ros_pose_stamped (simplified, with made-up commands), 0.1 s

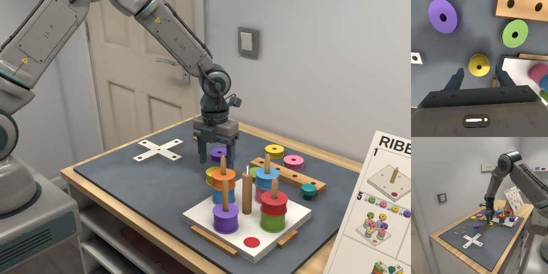R 540 -177 69, 0 -1 -100, 18 -98 1, 74. Base. Camera -144 -839 597, 63 65 -43, 71 -71 -3
pose: {position: {x: 0.5398, y: -0.1768, z: 0.0691}, orientation: {x: 0.996, y: 0.090, z: -0.003, w: 0.006}}
gripper: {position: 0.0737}
base: {forward: 0.0000, left: 0.0000, turn_left: 0.000}

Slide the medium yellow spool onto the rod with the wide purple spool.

pose: {position: {x: 0.5385, y: -0.1770, z: 0.0510}, orientation: {x: 0.996, y: 0.090, z: -0.002, w: 0.006}}
